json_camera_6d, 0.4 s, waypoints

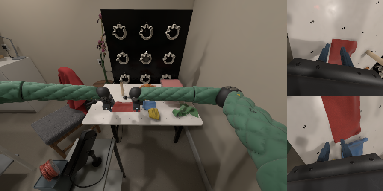R -50 103 837, 0 55 84, 0 -84 55, 34. L -260 101 836, 0 55 84, 1 -84 55, 34. Base. Head 2 36. Camera 636, 0 -80 -60
{"right": {"position": [-0.050, 0.103, 0.837], "rotation": [-1.000, 0.002, -0.003, -0.003, -0.835, 0.550], "gripper": 0.034}, "left": {"position": [-0.260, 0.101, 0.836], "rotation": [-1.000, -0.004, 0.006, 0.007, -0.835, 0.550], "gripper": 0.034}, "base": [0.000, 0.000, 0.000], "head": [0.035, 0.630]}

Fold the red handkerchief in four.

{"right": {"position": [-0.057, 0.090, 0.829], "rotation": [-0.941, 0.287, -0.178, -0.338, -0.786, 0.518], "gripper": 0.042}, "left": {"position": [-0.248, 0.082, 0.836], "rotation": [-0.940, -0.234, 0.248, 0.337, -0.755, 0.563], "gripper": 0.041}, "base": [0.000, 0.000, 0.000], "head": [0.034, 0.628]}
